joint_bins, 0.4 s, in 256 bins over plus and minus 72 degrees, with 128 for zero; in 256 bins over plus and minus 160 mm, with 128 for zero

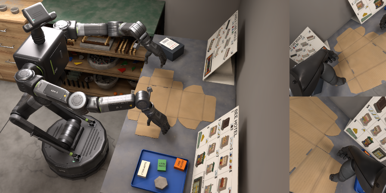R joints 89 16 -70 34 64 -70 17, 716 -217 39, -18 0 -98, 98 0 -18, 73, tips 15 4 125, 21 91 126, 4 93 125, -12 91 122, -27 93 108. L joints 93 16 -57 68 51 -96 40, 634 99 190, -7 0 -100, -100 0 7, 73, tips 15 -4 125, 21 -91 126, 4 -93 125, -12 -91 122, -27 -93 108. Torso joints 264. Base. Camera 872 -1065 1250, -16 64 -75, 97 23 -2

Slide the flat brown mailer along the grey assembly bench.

127 128 128 128 128 129 128 190 128 130 128 128 126 128 128 126 128 128 126 128 128 128 128 121 131 128 110 128 142 111 190 128 127 128 128 130 128 128 130 128 128 131 128 128 128 128 128 128 128 128
